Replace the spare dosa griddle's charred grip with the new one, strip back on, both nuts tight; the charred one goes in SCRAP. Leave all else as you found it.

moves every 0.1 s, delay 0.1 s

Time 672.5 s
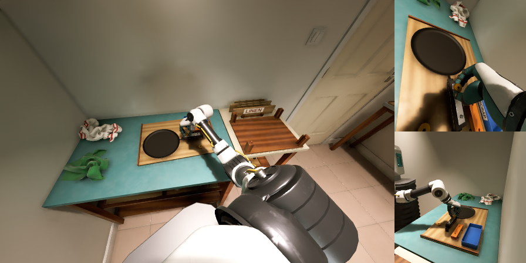C548 R485655386501600501403501525017t516530624i524562625m507562624r490543556l478542551e539616312 E462547

R499498499499445500500
R499498498499453500500
R499498498499465500500t500509498i499495499m500497499
R499498498499478500500t500501500i500499500m500499500
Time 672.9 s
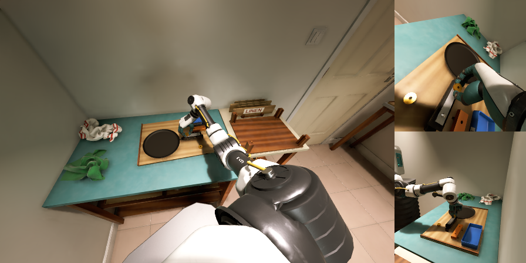C548 R485655386500600501406501465017t516530624i524562625m507562624r490543556l478542551e529607321 E462547

Rt500498500i500502500m500502500
R500498497500500500500t499497500i500504500m500504500
R500498497500509500500t499494500i500507500m500507500r500499501l500499501
R500497498500520500500t498494500m500506501r500499502l501497503
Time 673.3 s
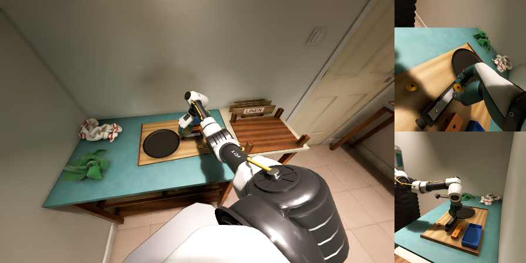C548 R485655385500600500414500449023t516527625i524565625m507565624r490543556l478542551e524603324 E462547

R501497499500533500500t499497500m500504501r500498506l501497506
R501497498500545500500i499501500r500499504l501499504
R500497498500554500500m500501500r500497504l500500502
R499497498500558500500r500499505l500500502
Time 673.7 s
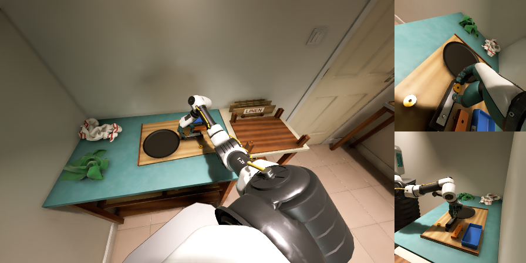C548 R486655386501600500401501484032t515523625i524570626m507570625r490541561l478539555e534611317 E462547

R499498498500559501500
R499498498501559501500
R499499498501560500500l501500502
R499498499500560500500r500500501
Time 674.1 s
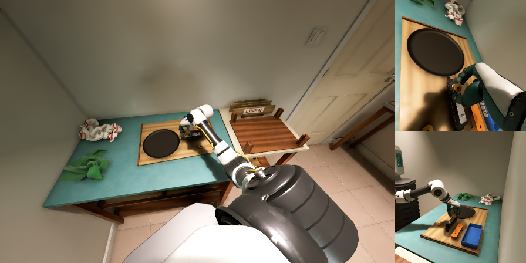C548 R485654385500600500418500557032t515523625i523570626m507570625r490540565l478539557e541622304 E462547

R499499499500560500500
R500499499500560499500l500500501
R500499499500562499500
R499499499499562499500
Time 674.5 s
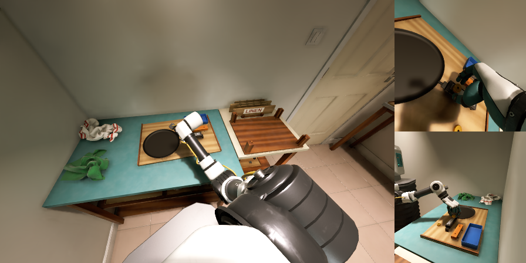C548 R486654386499600500492500600032t515523625i523570626m507570625r490540566l479539559e521628292 E462547

R499499499499563499500
R499499499499563499500
R499498499500563498500
R499498498499561498500
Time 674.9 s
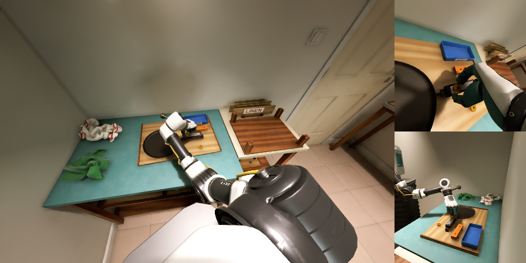C548 R486655386498600500568501574032t515523625i523570626m507570625r490540566l478539559e504620298 E462547

R499498498499559499500t500503500i500497500m500497500
R501498498500553500500t500505499m500498499
R501498498500543500500t500503500m500498500
R501498498500526499500t500505499i500497499m500498499
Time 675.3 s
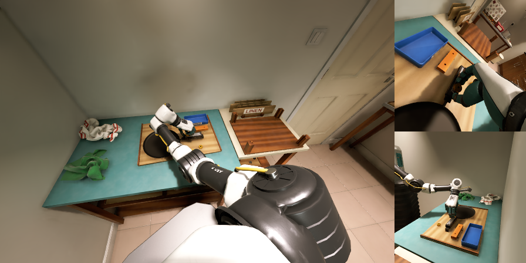C548 R486655385500600501600500509027t515526624i523568626m507568625r490540566l478539559e495605311 E462547

R500497498500512500500t499500501i501500500m500499501
R500498498t499499500
Ri500498500m500498500
Ri500495500m500495500
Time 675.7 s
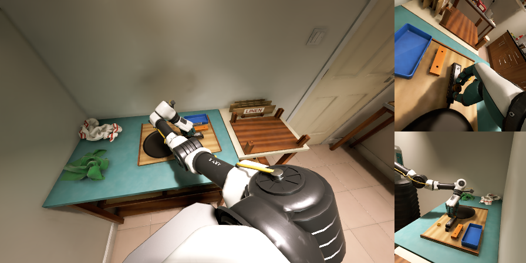C548 R486655385500600501600500492025t515527625i524567625m507567625r490540566l478539559e493601313 E462547

Rt500504499i499498499m500499499
Rt500502500i500498500m500498500
Rt500504500i500498500m500498500
Rt501504499i500498500m500498500
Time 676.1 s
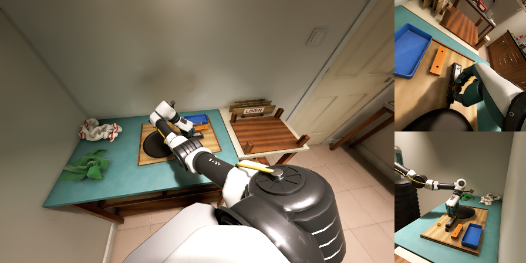C548 R486655385500600500600500493021t515527624i524563625m507563625r490540566l478539559e493601313 E462547

Rt501510497i499496498m499496498r500500497l501500498
Rt502516495i499493497m499493497
Ri499493498r500500497l501501497
Ri499493498r500500497l501500497
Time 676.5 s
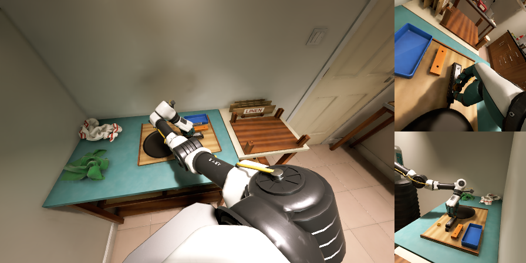C548 R486655385500600500600500493017t515529624i524562624m506561624r490540564l479539558e493601313 E462547

Rr500500497l501500498
Rt501515496r500500497l500500498
Rr500500497l500500498
hold
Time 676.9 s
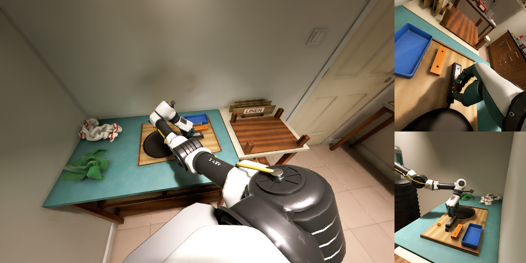C548 R486655385500600500600500493017t515530624i524562625m506561624r490540560l479540554e493601313 E462547

R500498499500495500500r500501497l500501498
R500498499500484500500
R500498499500469500500
R501498499500455500500r500501499l500501499
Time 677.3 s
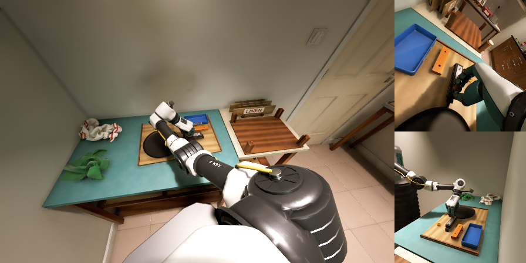C548 R486655385500600500600500505017t515530624i524562625m506561624r490540558l478541552e494604312 E462547

R501498499500446500500
R501498499501441500500
R500498500501438499500r500501499l500501499
R500498500501437499500
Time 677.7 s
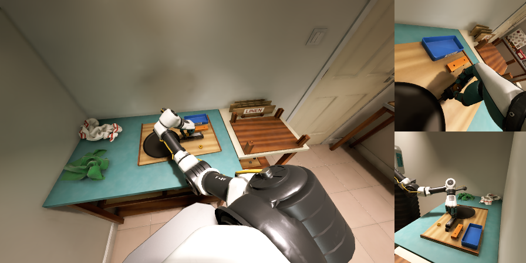C548 R486655386499600500565501576017t515530624i524562625m506561624r490541557l478542551e506622296 E462547

R500498500501437500500
R500498500500438500500r499502499
R500498500500438500500
R499498500500438500500
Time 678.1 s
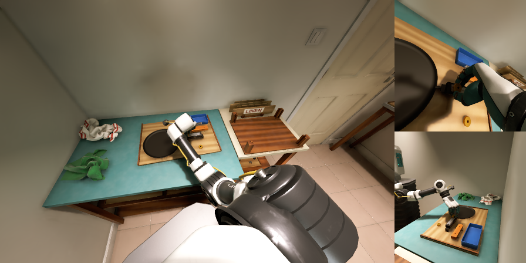C548 R486655386501600500489500599017t515530624i524562625m506561624r490543556l478542551e524628293 E462547

R499498500500439501500
R499498499500440501500t499515495
R499498499499441501500
R499498499499440501500
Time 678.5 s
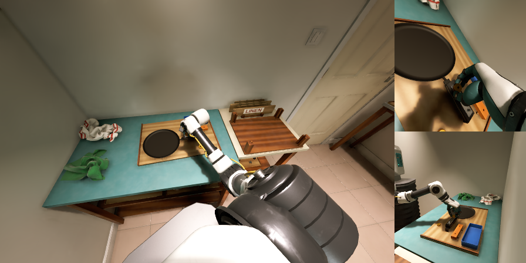C548 R485655386501600501428500569017t515530624i524562625m506561624r490543556l478542551e537625299 E462547

R499498499499441501500
R499498499499441501500
R499498499499442501500
R499498499499449501500
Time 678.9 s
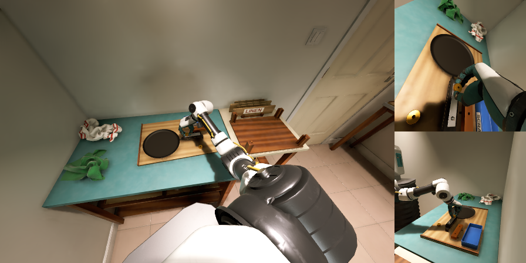C548 R485655386501600501401501489017t515530623i524562625m506561624r490543556l478542551e535612317 E462547

R499498499499457500500t499512496m500495498
R499498498499470500500t500506498i499497499m500498499
R499497498499483500500t500499500i500501500m500501500
R499497498499495500500t500498500i500503500m500503500
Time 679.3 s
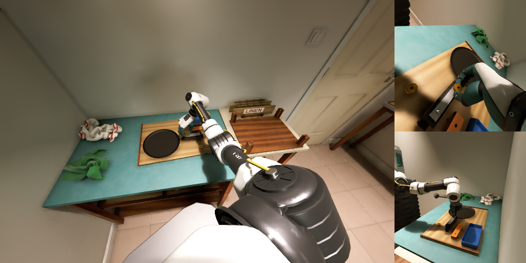C548 R485655386500600501414500449018t515529623i524563625m506562624r490543556l478542551e524603324 E462547

R499497498499503500500t499496500i500504500m500505500
R500497498499514500500t499495500i500506500m500507500r500499502l500499501
R500497498500525500500t499495501m500506501r500498506l501498505
R501497498500538500500t500498501r500498504l501497505
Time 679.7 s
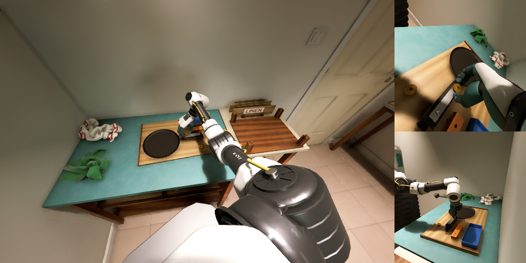C548 R485655386500600500407500462030t515524624i524569625m506569624r490542558l478541552e528606322 E462547

R500497497500549500500r501497504l500499504
R501497498500556500500m501501500r501498504l500500503
R499498498500559501500l500500503
R499498498500559501500r500500502
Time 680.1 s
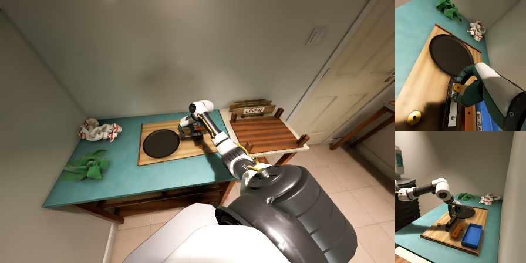C548 R485654386501600500402501520032t515523625i524570625m506570625r491539563l478540557e539615313 E462547

R498498498500559501500i500500501r499501503l501499502
R499498499500559500500
R499499499500559500500
R500499499500560499500
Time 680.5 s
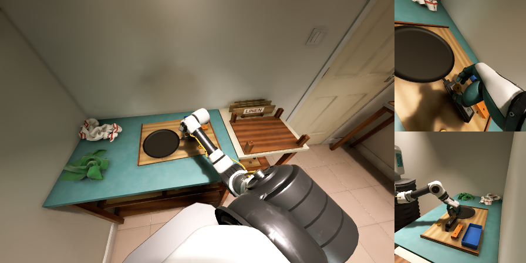C548 R485654386499600500452500588032t515523625i524570626m507571625r490540566l479539559e533626297 E462547

R500500499500561499500
R499499499500562499500
R499499499499562499500
R499498499499563499500
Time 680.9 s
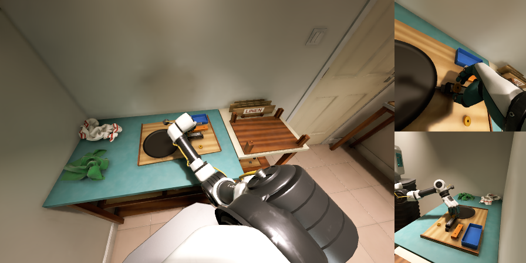C548 R486654386498600500531500595032t515523625i524570626m507571625r490540566l479539559e514626293 E462547

R499498499499562499500
R499498498499562499500
R499498498499562499500
R500498498499558499500t500502499i500498499
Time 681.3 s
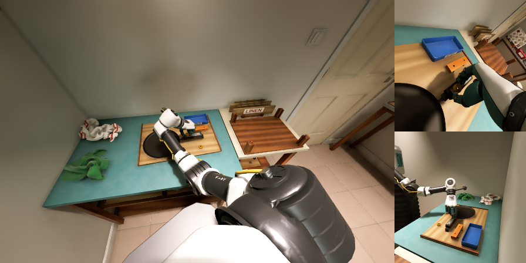C548 R486654386499600500585501552032t515523625i524570626m507571625r490540566l479539559e503619299 E462547

R500498498500549499500t501507499i499495499m500497500r500500499l500500499
R501498498500537499500t500502500i500498500m499500500r501500500l500500501
R501498498500520499500t501506499i499497499m500497499r500500499l500500499
Rt500499500i500501500m500499500r500500501l500500501
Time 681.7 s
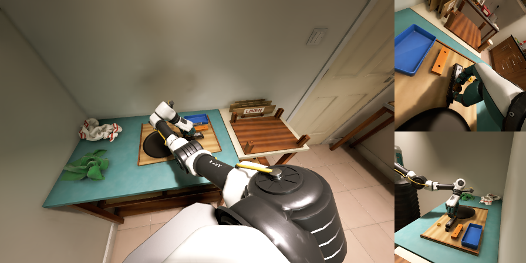C548 R486655385500600500600500494026t515527624i524567625m506569625r490540566l479539560e493601313 E462547

R500498498500501500500t500507498i500497499m500496499r500500499l500500499
Rt501510498i500496500m500496499r500500497l501500497
Rt501515496i499493499m500494498l501501497
Rt501514496i499495499r500500497
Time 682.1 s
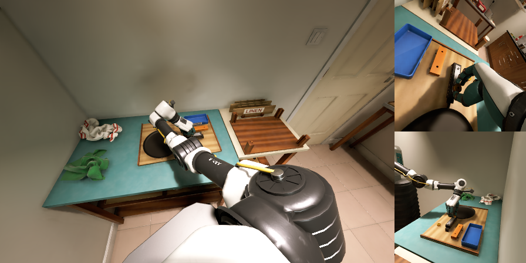C548 R486655385500600500600500492019t516530624i523564625m506564624r490540563l479539557e493601314 E462547

Rt501515496i499494498m500495499r500500497l501501498
Rl500500498
Ri499493498r500500497l500500498
Rr500500497l500500498
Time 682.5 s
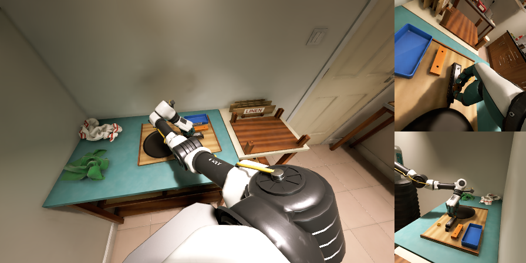C548 R486655385500600500600500492017t515530624i523563624m506563624r490540560l479540555e493601314 E462547

Rl500501498
Rr500501498l500501498
hold
R501498498500491500500
R501498499500478500500r499501499l500501499
